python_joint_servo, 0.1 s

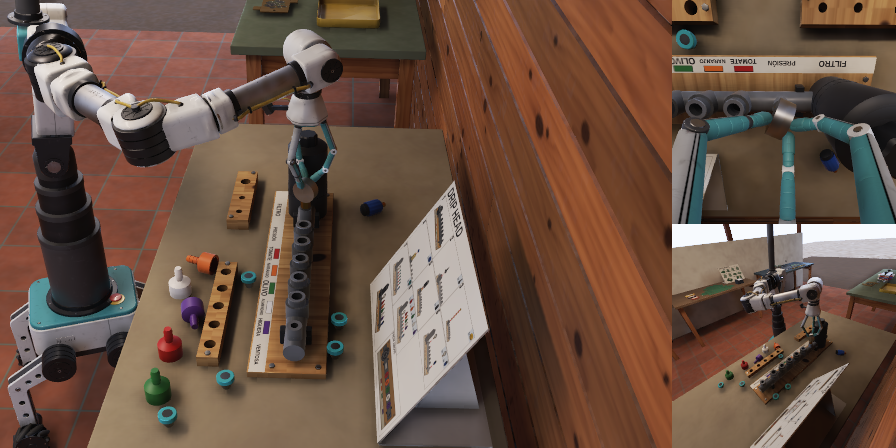R joints 102 72 -83 83 -90 103 151, 538 -461 160, 0 0 -100, 76 66 0, 19, tips 0 -23 199, 9 9 197, -7 11 197. Torso joints 270. Base. Camera 132 -1836 1024, 27 78 -56, 95 -31 2
arm.servo_j([1.779, 1.255, -1.442, 1.455, -1.572, 1.794, 2.628])
arm.gripper.move(0.019)
arm.move_thumb(0.000, -0.023, 0.199)
arm.move_index(0.009, 0.009, 0.197)
arm.move_middle(-0.007, 0.011, 0.197)
torso.move(0.270)
base.move(0.000, 0.000, 0.000)

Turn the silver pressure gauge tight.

arm.servo_j([1.795, 1.259, -1.429, 1.451, -1.570, 1.824, 2.481])
arm.gripper.move(0.022)
arm.move_thumb(0.000, -0.024, 0.199)
arm.move_index(0.011, 0.009, 0.197)
arm.move_middle(-0.008, 0.010, 0.197)
